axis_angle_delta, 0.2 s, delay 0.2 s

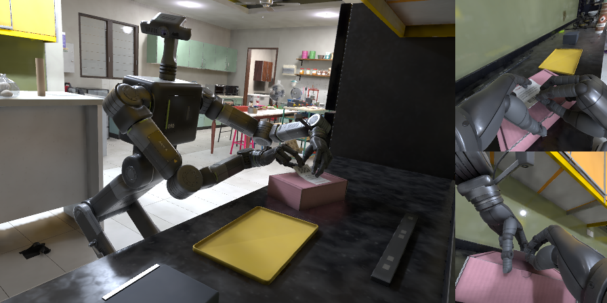R 552 106 102, 93 -6 -37, 34 -31 89, 0, tips 15 41 124, 24 52 125, 6 53 125, -10 43 56, -22 41 51. L 578 117 85, -21 -46 -86, -71 68 -19, 96, tips 15 12 123, 24 -106 124, 7 -105 125, -10 -40 66, -21 -39 60. Base. Camera 842 -918 371, -48 85 -23, 86 51 8

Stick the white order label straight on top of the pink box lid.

right position: 0.0 0.0 0.0; rotation: 0.52 0.26 0.81 0.1; thumb: 0.0 0.6 -0.2; index: -0.1 -0.3 -0.1; middle: 0.0 -0.4 -0.2; ring: 0.0 0.0 0.0; little: 0.1 -0.1 0.0
left position: 0.0 -0.6 -1.6; rotation: 0.40 -0.92 -0.03 0.1; thumb: 0.0 -0.1 0.0; index: 0.0 0.0 0.0; middle: 0.0 0.0 0.0; ring: 0.0 0.0 -0.1; little: 0.0 0.0 0.0
base: 0.0 0.0 0.0
